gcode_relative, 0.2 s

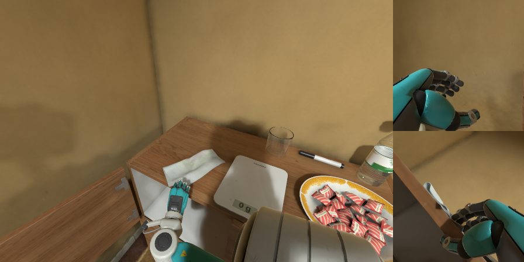R 299 -335 795, 30 -75 -59, 22 -54 81, 22, tips 10 16 82, 14 47 83, 3 48 83, -9 46 81, -18 47 72. L 338 210 792, 76 -44 -47, -64 -63 -44, 35, tips 10 -9 82, 14 -53 83, 2 -54 83, -8 -54 80, -18 -55 72. Head -60 33. Camera 89 -77 1223, 42 -73 -55, -87 -50 0

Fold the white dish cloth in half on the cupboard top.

T1 G91 G1 X1.5 Y1.4 Z1.9 A0.0 B0.0 C0.0 S15.0
T1 M100 (thumb) 0.0 1.5 0.0
T1 M100 (index) 0.0 -3.0 0.1
T1 M100 (middle) 0.0 -2.8 -0.1
T1 M100 (ring) 0.0 -2.8 0.0
T1 M100 (little) -0.1 -1.8 0.1
T2 G91 G1 X0.0 Y0.0 Z0.0 A0.0 B0.0 C0.0 S34.6
